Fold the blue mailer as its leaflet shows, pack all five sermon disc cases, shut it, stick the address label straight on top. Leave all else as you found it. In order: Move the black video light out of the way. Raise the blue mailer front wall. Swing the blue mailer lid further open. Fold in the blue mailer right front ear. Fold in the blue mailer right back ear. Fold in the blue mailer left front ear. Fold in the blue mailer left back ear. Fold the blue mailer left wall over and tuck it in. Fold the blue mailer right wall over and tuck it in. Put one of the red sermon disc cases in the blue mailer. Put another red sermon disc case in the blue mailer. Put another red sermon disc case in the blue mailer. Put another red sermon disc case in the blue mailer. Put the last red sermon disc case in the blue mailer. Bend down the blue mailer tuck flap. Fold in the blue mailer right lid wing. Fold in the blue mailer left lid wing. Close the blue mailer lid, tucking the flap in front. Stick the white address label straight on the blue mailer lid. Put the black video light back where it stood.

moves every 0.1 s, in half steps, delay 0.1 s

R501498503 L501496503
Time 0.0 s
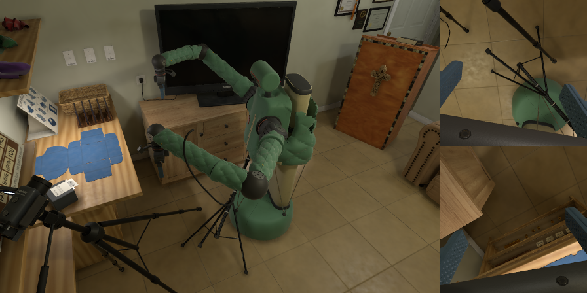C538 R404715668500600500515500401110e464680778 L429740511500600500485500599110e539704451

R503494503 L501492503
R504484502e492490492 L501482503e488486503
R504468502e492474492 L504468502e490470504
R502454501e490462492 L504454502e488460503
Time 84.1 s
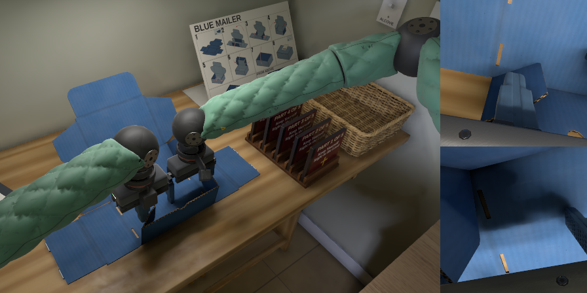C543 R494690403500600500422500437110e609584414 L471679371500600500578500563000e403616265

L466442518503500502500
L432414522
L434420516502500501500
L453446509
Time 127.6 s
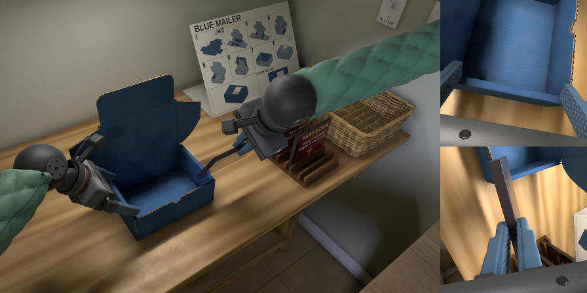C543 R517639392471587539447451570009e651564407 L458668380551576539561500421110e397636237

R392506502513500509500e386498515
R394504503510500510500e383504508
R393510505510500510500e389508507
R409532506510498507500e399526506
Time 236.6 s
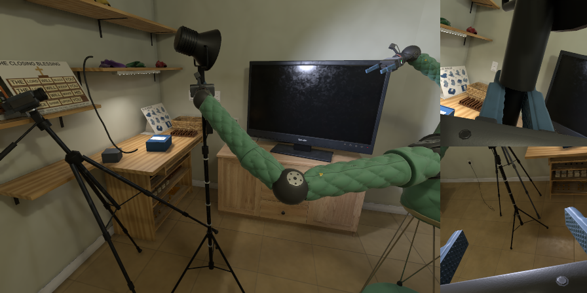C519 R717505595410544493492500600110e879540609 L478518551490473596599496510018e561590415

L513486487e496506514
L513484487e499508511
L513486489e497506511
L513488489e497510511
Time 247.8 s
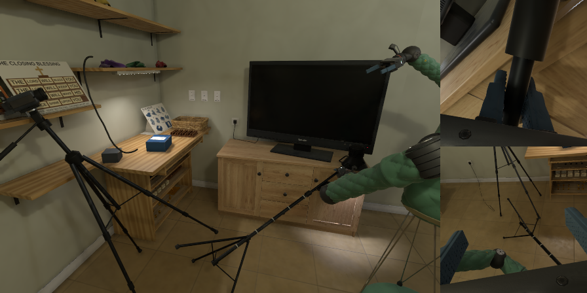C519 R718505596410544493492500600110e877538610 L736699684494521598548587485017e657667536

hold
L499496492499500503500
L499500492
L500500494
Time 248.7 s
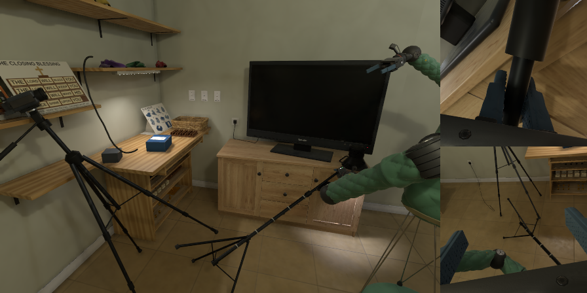C519 R718505595410544493492500600110e877538610 L736699683493520598547587485017e657667536

hold
hold
L503502497501500502533
hold
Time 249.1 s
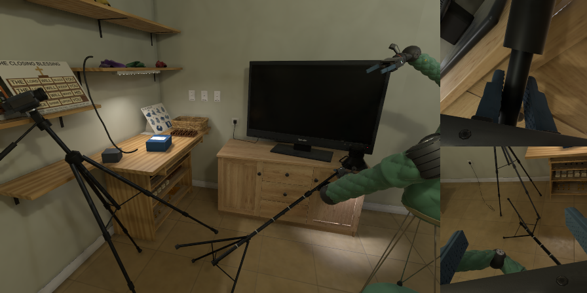C519 R717505595410544493492500600110e877538610 L735700683494521598547587485022e657667535

hold
hold
hold
hold
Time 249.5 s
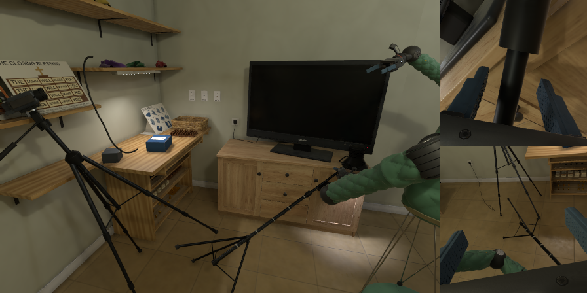C519 R718505595410544493492500600110e877538610 L736701683494520598546587485055e657667535

L501498496500500500540
L501502497500500500540
L501506491500500500531
L502502455
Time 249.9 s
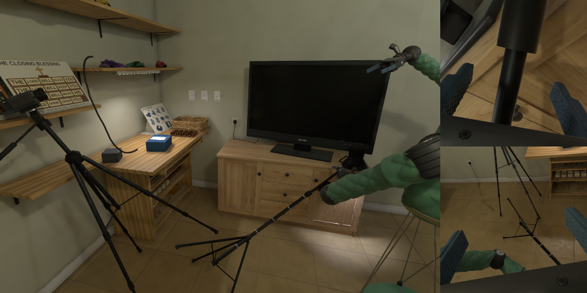C519 R718505595410544493492500600110e877538610 L736701683494521598546587485095e657667535

L505496414500500500509e464524461
L505482395e453522454
L506466397e456518458
L507454401e460516461
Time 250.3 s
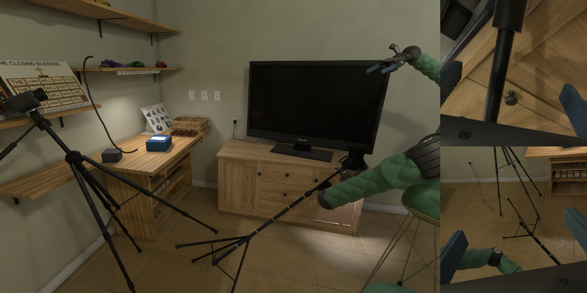C519 R718505595410544493492500600110e877538610 L737701669494521598546587484110e650672528

L508446403e462514462
L507444407e466510467
L506446411e469508470
L504464442
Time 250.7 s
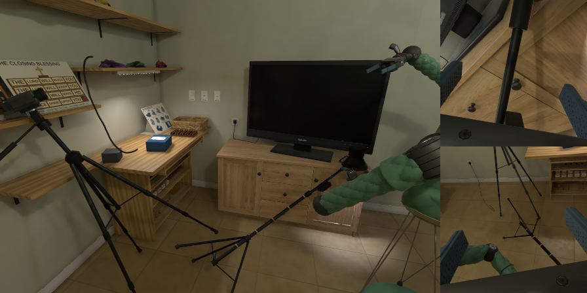C519 R718505595410544493492500600110e877538610 L738691648494521598546587484110e641674519

hold
hold
hold
hold
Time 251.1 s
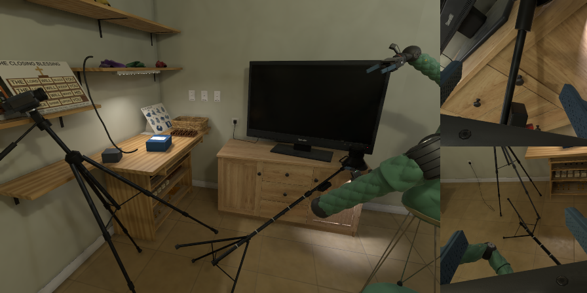C519 R718505595410544493492500600110e877538610 L739687641494521598546587484110e638675516

hold
L497496497
L495498497
L493500498
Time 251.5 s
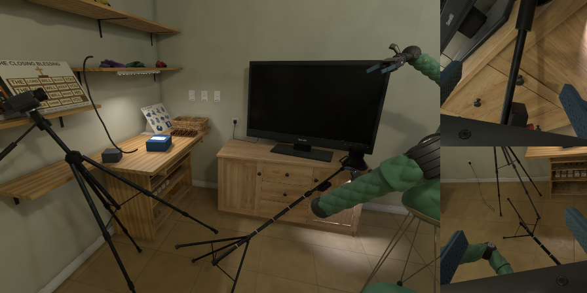C519 R718505595410544493492500600110e877538610 L738687641494521598546587485110e638675516

hold
hold
hold
hold
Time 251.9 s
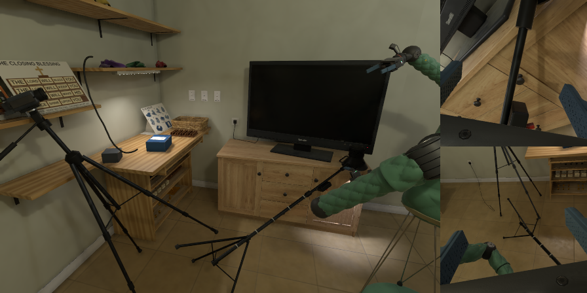C519 R718505595410544493492500600110e877538610 L738687641494521598546587484110e638675516

hold
hold
hold
hold
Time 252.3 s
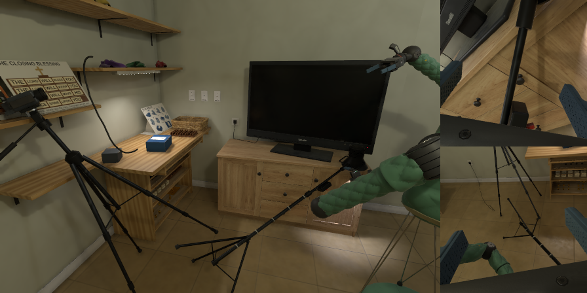C519 R718505595410544493492500600110e877538610 L738687641494521598546587484110e638675516

hold
hold
hold
hold
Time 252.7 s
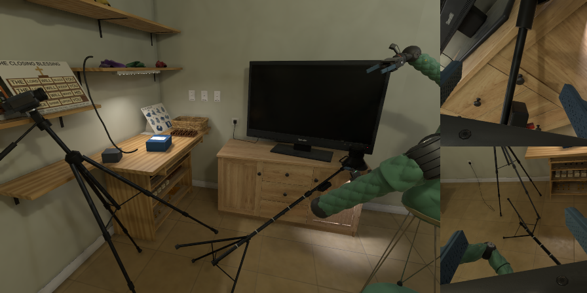C519 R718505595410544493492500600110e877538610 L738687641494521598546587484110e638675516

done
